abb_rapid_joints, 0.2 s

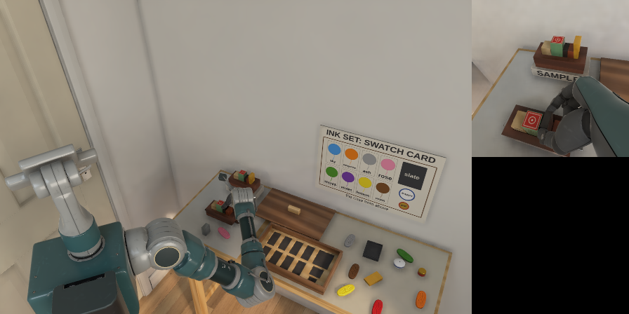R joints -9 39 23 101 44 -59 55, 497 -436 72, 40 49 -78, 63 -76 -16, 14, tips 15 27 124, 15 67 125, 6 45 62, -10 43 56, -22 41 51. Torso joints 712. Base. Camera -611 -182 1177, 76 -21 -61, -31 -95 -6
MoveAbsJ [-9.2,38.6,22.8,100.9,44.3,-59.4,55.0], vmax, fine, tool0;
g_MoveTo 13.9;
Set_thumb [14.7,26.9,124.1];
Set_index [15.0,67.1,125.0];
Set_middle [6.4,44.6,62.4];
Set_ring [-10.0,42.6,56.1];
Set_little [-21.6,41.4,50.8];
Set_torso [711.9];
Set_base [0.0,0.0,0.0];

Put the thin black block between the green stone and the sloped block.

MoveAbsJ [-11.3,36.4,23.1,102.8,40.2,-55.2,54.3], vmax, fine, tool0;
g_MoveTo 0.0;
Set_thumb [15.2,37.2,121.8];
Set_index [16.7,56.8,122.1];
Set_middle [6.4,44.7,62.3];
Set_ring [-10.4,42.1,56.5];
Set_little [-20.9,40.5,51.5];
